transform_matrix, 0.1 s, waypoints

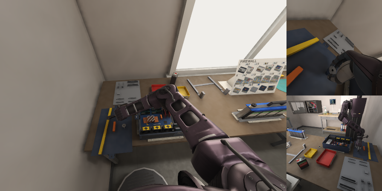R 522 38 37, 0 0 -100, 99 -12 0, 18, tips 12 24 104, 20 54 105, 5 53 105, -8 34 52, -17 33 47. Base. Head -12 48. Camera 129 -18 660, 65 -14 -74, -21 -98 0
matrix: 0.117 0.993 0.001 0.522 0.993 -0.117 0.001 0.038 0.001 0.001 -1.000 0.037; gripper: 0.018; thumb: 0.012 0.024 0.104; index: 0.020 0.054 0.105; middle: 0.005 0.053 0.105; ring: -0.008 0.034 0.052; little: -0.017 0.033 0.047
base: 0.000 0.000 0.000
head: -0.211 0.837

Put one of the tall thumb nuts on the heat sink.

matrix: 0.117 0.993 0.001 0.521 0.993 -0.117 0.001 0.038 0.001 0.001 -1.000 0.050; gripper: 0.004; thumb: 0.014 0.039 0.100; index: 0.019 0.046 0.103; middle: 0.005 0.047 0.102; ring: -0.009 0.034 0.048; little: -0.018 0.034 0.043
base: 0.000 0.000 0.001
head: -0.208 0.847
